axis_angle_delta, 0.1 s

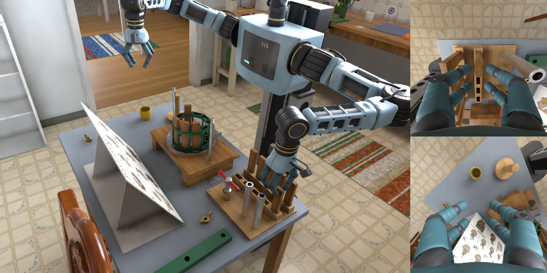R 504 -247 291, 0 0 -100, -81 59 0, 36, tips 19 -26 131, 19 26 131, -19 26 131, -19 -26 131. L 376 408 119, 0 0 -100, 100 0 0, 23, tips 19 19 131, 19 -19 131, -19 -19 131, -19 19 131. Base. Camera 908 786 734, -47 -66 -59, -83 56 4

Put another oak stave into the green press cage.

right position: -0.1 0.0 0.0; gripper: 3.7; index: 0.0 0.1 0.0; middle: 0.0 0.0 0.0; ring: 0.0 0.0 0.0
left position: -0.1 0.0 -0.3; rotation: 0.72 -0.65 0.24 0.2; thumb: 0.0 0.0 -0.1; index: 0.0 0.0 0.0; middle: 0.0 0.0 0.0; ring: 0.0 0.0 0.0
base: 0.0 0.0 0.0
